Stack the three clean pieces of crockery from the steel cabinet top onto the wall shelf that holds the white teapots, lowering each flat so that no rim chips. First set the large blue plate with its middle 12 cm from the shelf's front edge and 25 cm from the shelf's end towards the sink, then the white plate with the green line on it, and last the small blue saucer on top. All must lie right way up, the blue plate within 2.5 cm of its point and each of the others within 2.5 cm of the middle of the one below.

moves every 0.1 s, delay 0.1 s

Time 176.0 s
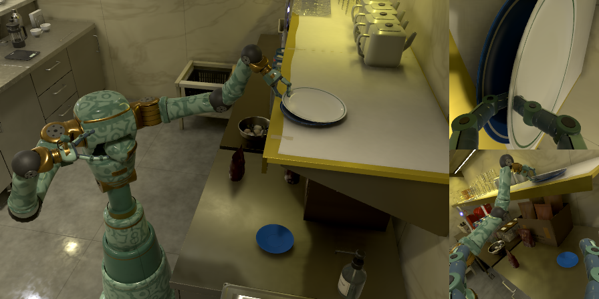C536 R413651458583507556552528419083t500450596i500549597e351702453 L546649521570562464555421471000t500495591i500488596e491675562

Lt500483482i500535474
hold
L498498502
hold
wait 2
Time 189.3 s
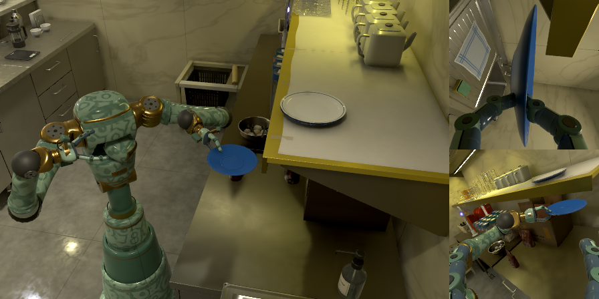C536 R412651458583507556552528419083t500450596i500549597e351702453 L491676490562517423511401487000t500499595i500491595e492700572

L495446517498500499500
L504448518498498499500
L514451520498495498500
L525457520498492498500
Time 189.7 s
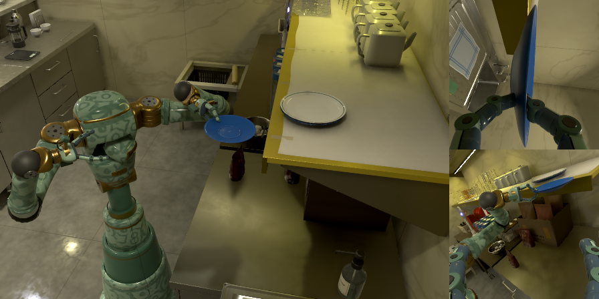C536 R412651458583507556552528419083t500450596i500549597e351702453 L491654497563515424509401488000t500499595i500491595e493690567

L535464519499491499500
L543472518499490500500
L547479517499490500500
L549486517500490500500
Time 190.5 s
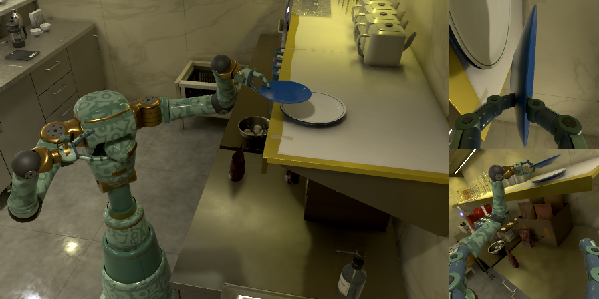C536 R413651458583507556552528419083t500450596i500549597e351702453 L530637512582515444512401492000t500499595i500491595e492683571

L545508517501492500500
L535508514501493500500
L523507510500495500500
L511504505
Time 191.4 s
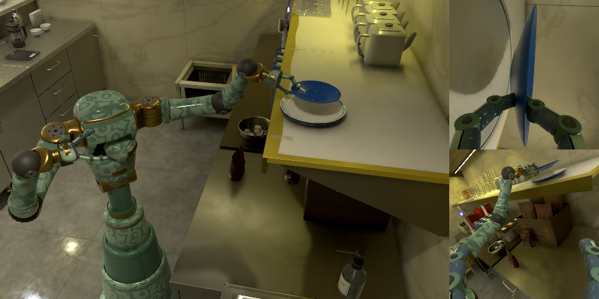C536 R413651458583507556552528419083t500450596i500549597e351702453 L551641519588516455514401492000t500499595i500491595e492684572

L497498500t500478479i500530477
hold
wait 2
L498508502500500501500
L499517503501500503500
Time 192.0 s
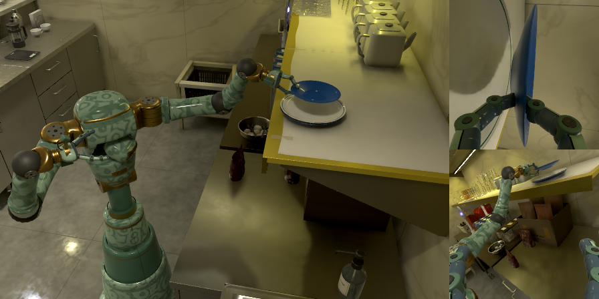C536 R413651458583507556552528419083t500450596i500549597e351702453 L551642519588516455514401492000t500499594i500491595e492684572

L500514502503500506500
L499506501504500508500
L498502500504500508500
L498501500504500507500
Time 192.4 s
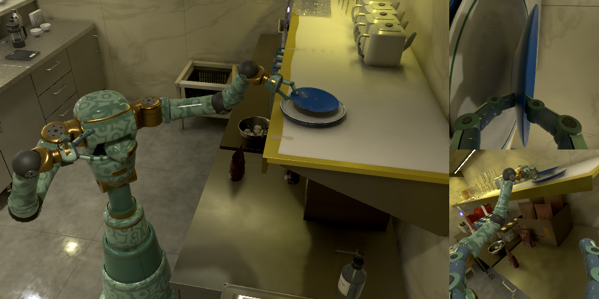C536 R413651458583507556552528419083t500450596i500549597e351702453 L551647519585527456524404488000t500499594i500491595e492685573

L499500501504500507500
L499499500504500507500
L498500500504500507500
L498500500504500508500
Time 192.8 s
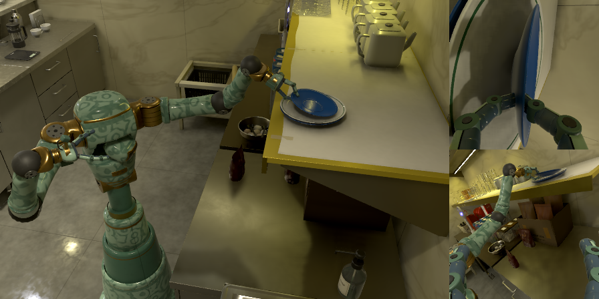C536 R413651458583507556552528419083t500450596i500549597e351702453 L551648519582539458535408482000t500499594i500491595e492682569

L498500500504500508500
L499500500504500509500
L499500500505500509500
L499500500505500509500
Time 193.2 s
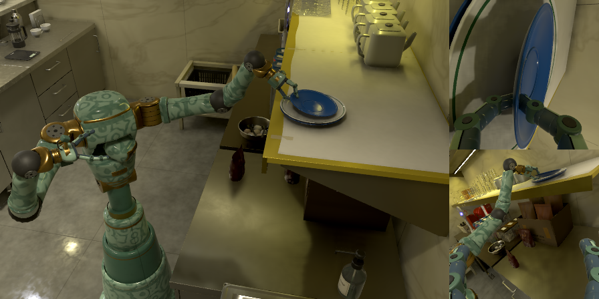C536 R413651458583507556552528419083t500450596i500549597e351702453 L552649519576552461547415476000t500498593i500491595e492677564

L499501501504500508500
L499500501503500507500t500480482
L499499501502500504500
Li500531476
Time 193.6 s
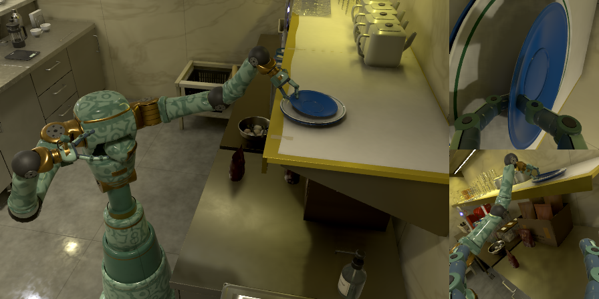C536 R413651458583507556552528419083t500450596i500549597e351702453 L552650519569563464556422471000t500498593i500491595e490672560

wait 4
L499500501
hold
hold
L498499501
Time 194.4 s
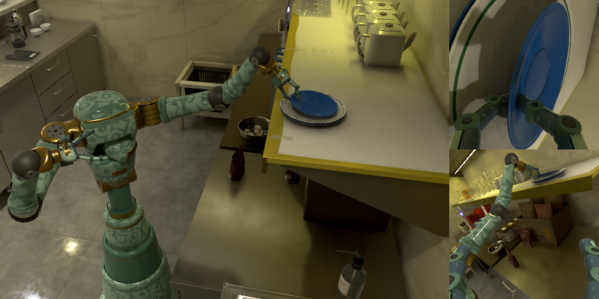C536 R413651458583507556552528419083t500450596i500549597e351702453 L552650519569563464556422471000t500498593i500491595e490672559

hold
Lt500485488i500526483
Lt500494497i500510496
Lt500501500i500499500
Lt500503500i500497500
Lt500505500i500496500
Lt500514501i500494500
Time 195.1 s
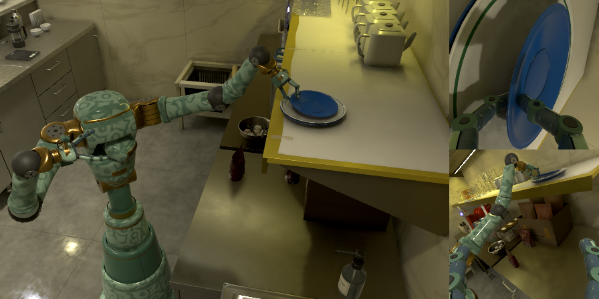C536 R413651458583507556552528419083t500450596i500549597e351702453 L552650519569563464556422471001t500500594i500488596e490672559

Lt500513502i500493500
Lt500511502i500494500
L497499501i500495501
L494497503500500501500
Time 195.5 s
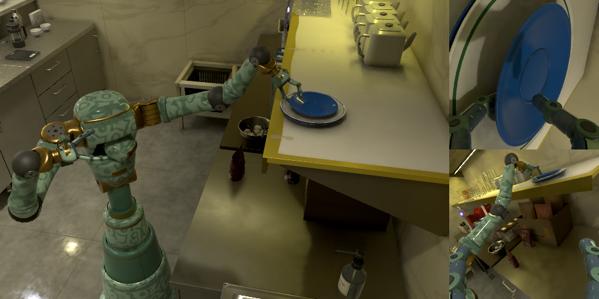C536 R413651458583507556552528419083t500450596i500549597e351702453 L552650519569563464556422471021t500513595i500481596e490672559

L490495506501500502500
L485492508500500500500
L481489510499500498500i500499500
L477487512498500495500e502502516
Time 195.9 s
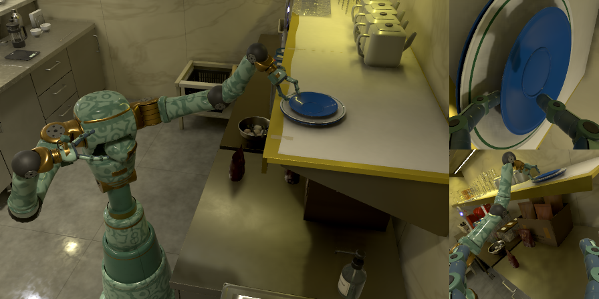C536 R413651458583507556552528419083t500450596i500549597e351702453 L549648521568564464557423471026t500515596i500479597e490672561

L477487511497500494500i500503500e501503520
L485492507498500496500i500506500e500501512
L494496503i500506500
hold
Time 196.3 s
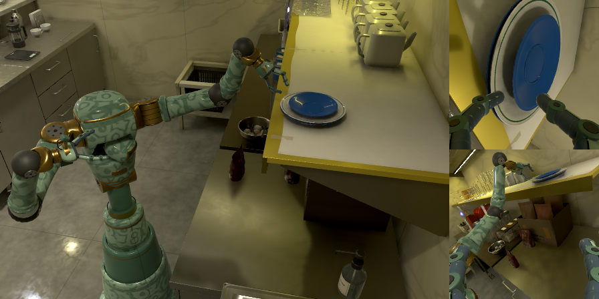C536 R412651458583507556552528419083t500450596i500549597e351702453 L541644525572558463551418473024t500515596i500480597e491673568

hold
L491496505498500497500t500507501i500495500
L484492509496500494500t500519501i500482500
L481490511496500492500t500529501i500471500
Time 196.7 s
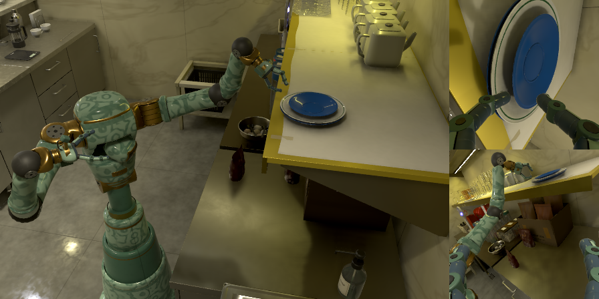C536 R413651458583507556552528419083t500450596i500549597e351702453 L539643525573556462550417474022t500516596i500484597e491673569

L479490510496500491500t500528499i500471499
L479490510496500492500t500518499
L480490510496500492500
L482491509496500493500
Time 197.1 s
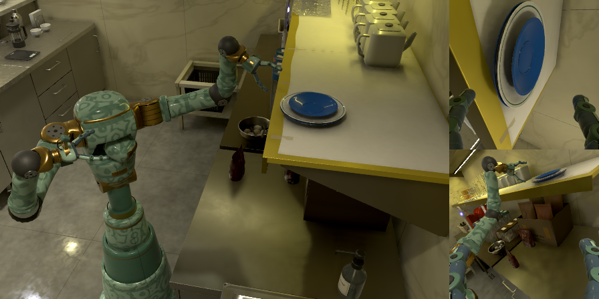C536 R412651458583507556552528419083t500450596i500549597e351702453 L531639530580545459539410479083t500547597i500454597e491676575

L486493507497500495500
L492496504498500497500
hold
hold
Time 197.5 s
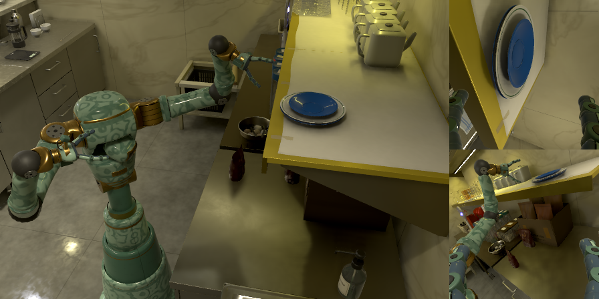C536 R412651458583507556552528419083t500450596i500549597e351702453 L526636532583536457532407484084t500550597i500451596e491677578

hold
hold
hold
hold
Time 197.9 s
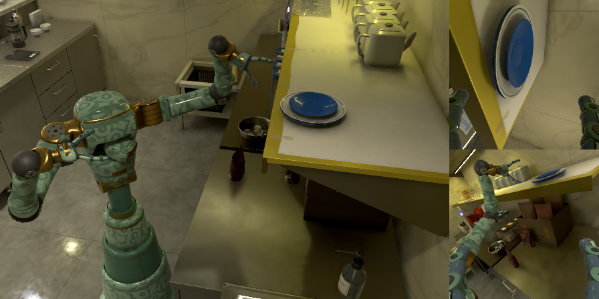C536 R413651458583507556552528419083t500450596i500549597e351702453 L526636532583536457532407484084t500550597i500451596e491677579

hold
hold
hold
hold
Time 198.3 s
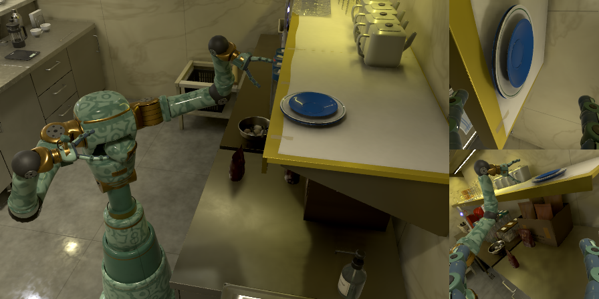C536 R413651458583507556552528419083t500450596i500549597e351702453 L526636532583536457532407484084t500550597i500451596e491677579

done
